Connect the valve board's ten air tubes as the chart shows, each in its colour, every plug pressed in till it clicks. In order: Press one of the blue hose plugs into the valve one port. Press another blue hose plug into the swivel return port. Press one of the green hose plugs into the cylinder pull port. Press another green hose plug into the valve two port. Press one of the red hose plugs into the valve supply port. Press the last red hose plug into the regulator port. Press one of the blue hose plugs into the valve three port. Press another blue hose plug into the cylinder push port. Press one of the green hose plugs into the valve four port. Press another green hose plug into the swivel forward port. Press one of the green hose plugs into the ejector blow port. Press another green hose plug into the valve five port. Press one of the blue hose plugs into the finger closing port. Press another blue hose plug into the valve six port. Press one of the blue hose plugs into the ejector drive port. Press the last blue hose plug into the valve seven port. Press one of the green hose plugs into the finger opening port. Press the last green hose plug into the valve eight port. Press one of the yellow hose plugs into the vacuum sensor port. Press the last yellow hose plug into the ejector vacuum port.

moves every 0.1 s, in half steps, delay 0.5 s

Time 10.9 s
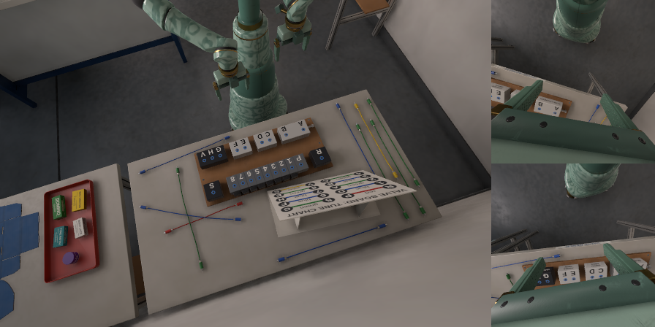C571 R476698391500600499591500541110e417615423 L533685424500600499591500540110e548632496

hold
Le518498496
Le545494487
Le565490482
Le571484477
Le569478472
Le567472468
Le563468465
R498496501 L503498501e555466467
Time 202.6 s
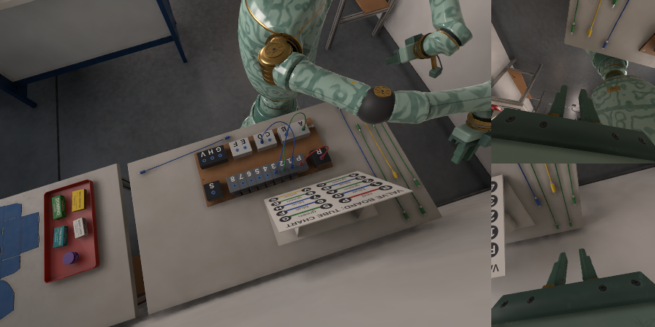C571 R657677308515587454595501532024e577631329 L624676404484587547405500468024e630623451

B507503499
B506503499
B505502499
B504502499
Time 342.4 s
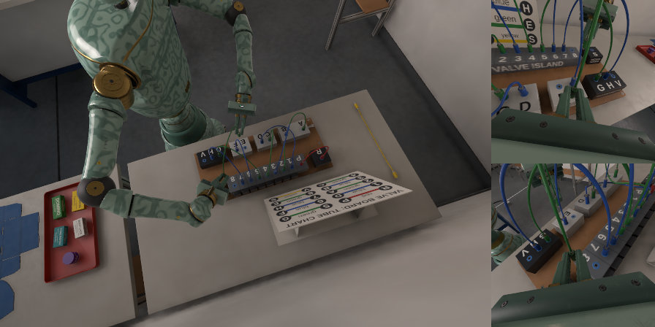C571 R467721310531561573592500461012e388651280 L480721355485550415402500517012e478675471

hold
R505500496 L504498494
R511500490502500499500 L507500486
R523502483 L513502472498500501500
R529506477504500498500 L518504463497500499500
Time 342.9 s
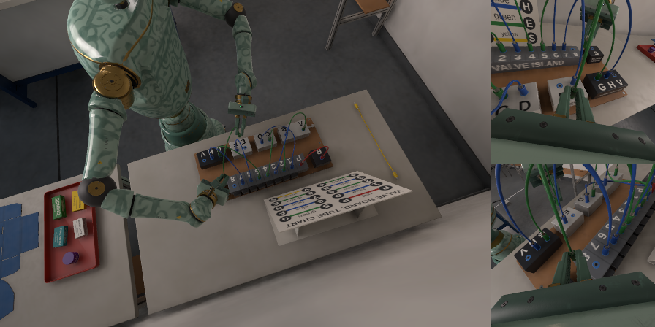C571 R467721310531561573592500462012e389651280 L480721355485550415402500517012e478676471

R531508476504500498500 L520504462
R525510479e539508503 L518508467
R517512485501500497500e529506504 L512512479
R510512493 L506514490
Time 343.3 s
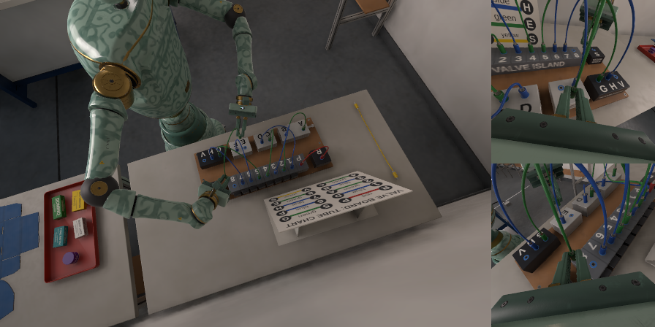C571 R469722308531560574592500462012e392652280 L481721351484550415402500518012e477677468

R502516499500500500500 L501514497
R500516500 L500516500
R498518501 L500516500
R498516501 L500514500
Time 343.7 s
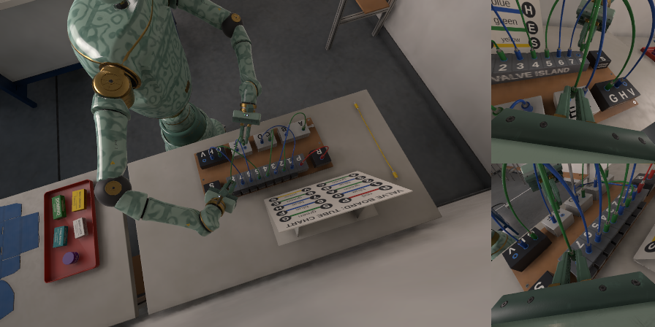C571 R475724303531558575592500462012e399654281 L485723344485549414402500518012e474680460

R500516500 L499514498
R500514500 L499512498
L499512498
R501512502
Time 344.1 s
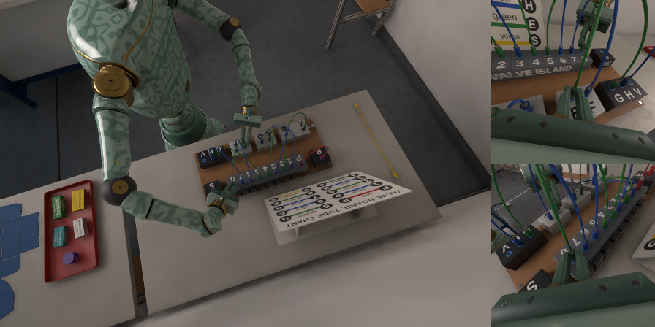C571 R475727303531557576593500462012e401656282 L485726344485549414402500517012e472682458

hold
hold
R500518500 L499516498
R500522500 L499522498
